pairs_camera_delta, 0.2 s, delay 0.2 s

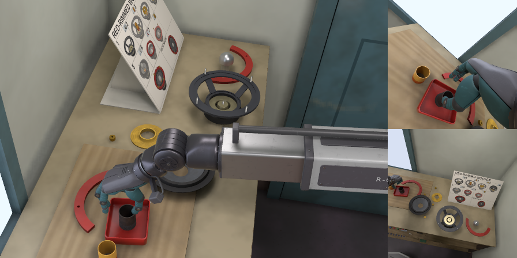R -169 181 1163, -6 71 70, -99 -13 5, 51, tips 14 15 122, 24 81 123, 6 81 123, -8 31 78, -18 32 70. Base. Camera 1059, 7 -72 -70

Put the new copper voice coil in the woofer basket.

position x=-25 y=+56 z=-43 rotation rx=+0.2 ry=-3.8 rz=-3.5 grip=+1 thumb thumb_x=+0 thumb_y=+0 thumb_z=+0 index index_x=+0 index_y=+0 index_z=+0 middle middle_x=+0 middle_y=+0 middle_z=+0 ring ring_x=+0 ring_y=+0 ring_z=-1 little little_x=+0 little_y=+0 little_z=+0 | base forward=+0 left=+0 turn_left=+0.0
